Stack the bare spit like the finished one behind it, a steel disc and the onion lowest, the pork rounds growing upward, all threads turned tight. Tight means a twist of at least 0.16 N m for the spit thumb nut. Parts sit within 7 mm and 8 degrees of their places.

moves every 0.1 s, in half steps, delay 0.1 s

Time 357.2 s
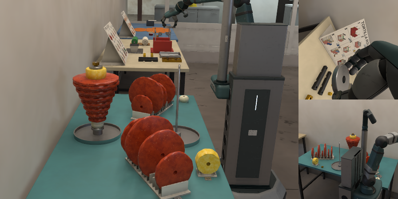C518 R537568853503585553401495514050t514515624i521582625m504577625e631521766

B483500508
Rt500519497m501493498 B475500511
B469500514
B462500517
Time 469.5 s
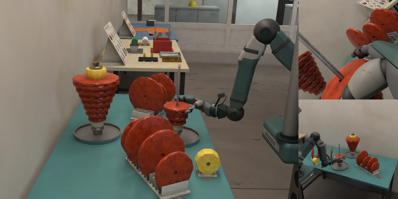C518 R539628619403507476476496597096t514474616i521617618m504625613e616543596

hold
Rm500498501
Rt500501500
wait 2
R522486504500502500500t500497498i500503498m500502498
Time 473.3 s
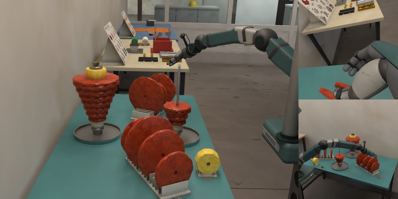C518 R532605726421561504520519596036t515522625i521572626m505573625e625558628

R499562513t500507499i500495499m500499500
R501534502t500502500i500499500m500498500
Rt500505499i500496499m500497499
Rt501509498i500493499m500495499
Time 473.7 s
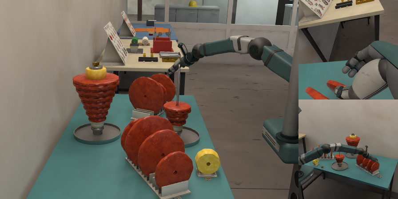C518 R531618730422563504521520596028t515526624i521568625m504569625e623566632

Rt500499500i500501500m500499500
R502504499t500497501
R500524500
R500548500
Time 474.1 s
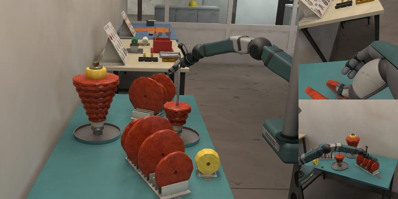C518 R531618730422563504521520596024t515528624i521566625m504567625e623566632

R500572500m500501500
R502584499t500501500m499500500
R502572499t500504500i500498500m500499500
R500552500t500502500m500498500
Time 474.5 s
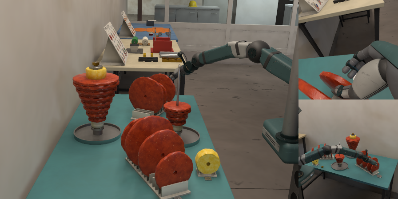C518 R531631730422563504521520596027t515526624i521568625m504568625e622570633

R500534500t500505499i500497499
R500526500t500499500i500501500m500501500
R500516500t500504499i500498499m500499499
Rt500507498i500496499m500498499
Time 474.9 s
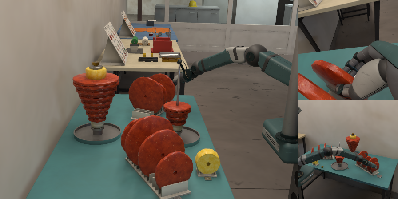C518 R531639730422563504521520596022t515530624i521566625m504567625e621574634

Rt501509498i500494499m500497499
Rt501510498i500494499m500497500
Rt502516494i499490497m500495498
Rt502524490i499484494m500492497
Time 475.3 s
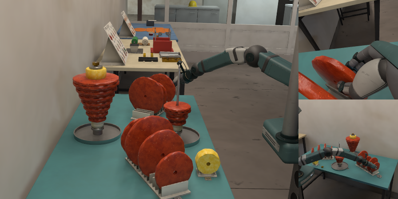C518 R531640730422563504521520596013t516535623i521563624m504564624e620575635

Rt502522490
Rt502522490i500482493m500492498
Rt502523490i500481493
Ri499481493
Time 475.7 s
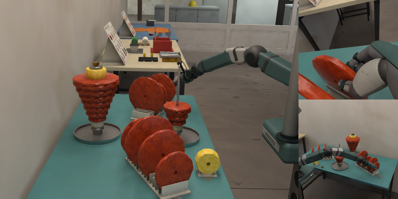C518 R531640730422563504521520596009t516538622i521562624m504561624e621575635

Rt502524489m501493497
hold
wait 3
R498488497
R498474497
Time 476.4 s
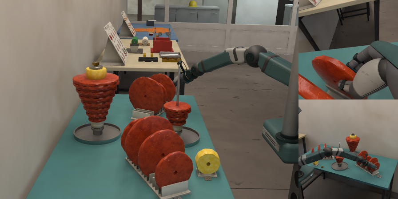C518 R531640730422563504521520596009t516537622i520561624m504561624e621575635

R499464498
R499458498
R499444498
R498422497
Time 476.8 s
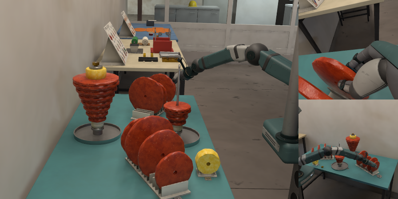C518 R531635730422563504521520596009t515537622i520561624m504561624e621572634

R499394498
R499376498t503524489i500480492m500491497
R501368497
R499366496
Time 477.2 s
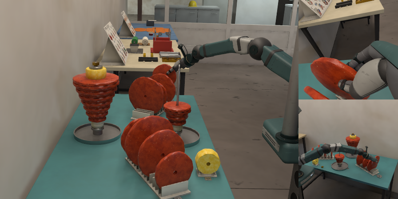C518 R531612730422563504521520596008t515538622i521561625m504562624e624563631

R501366487496502501500
R502370474489504502500
R506382451478510503500
R509396427467516505500
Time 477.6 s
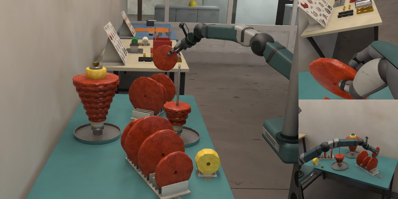C518 R532589728422562503522523595008t515538622i521561625m504562625e624561629

R511418401460522505500
R513438386455526504500
R513454376455528504500
R513462371458530506500
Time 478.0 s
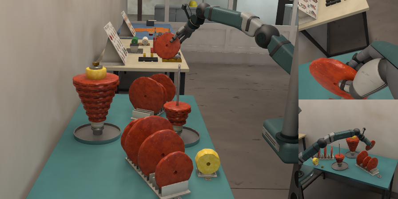C518 R534571709420560498534548581008t515538622i521561625m504562625e626550621

R515466367465530509500
R516470365470530513500
R516476365473530518500
R516478365476530521500
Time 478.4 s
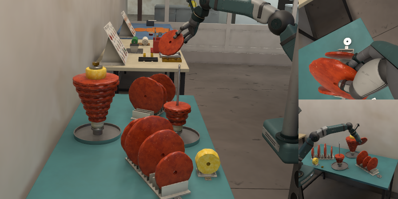C518 R537563684416554501545568558008t515538622i521561625m504562625e634534605

R516484362479528526500
R516488362481526532500
R515494360483524540500
R516496362484520544500
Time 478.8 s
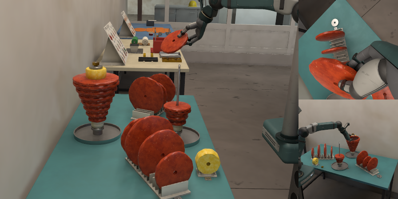C518 R540559657409538513540583538008t515538622i521561625m504562625e650522587

R515502367484514549500
R513508376483510550500t504524490m500490496
R510524388482506548500
R508540403481504544500
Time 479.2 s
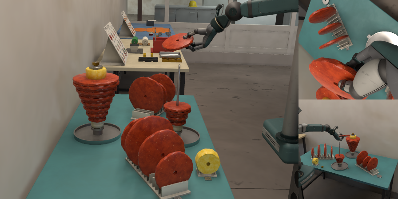C518 R543558629403504522509597523008t515538622i521561625m504562625e673518572

R505558435487500530500
R501570466493498514500
R497570485
R498556494498498501500
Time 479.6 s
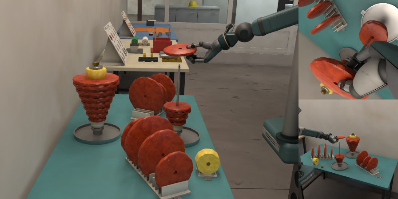C518 R544568618403488524492598516008t515538623i521561625m503561625e675518571

R501532497
R502512499
hold
hold
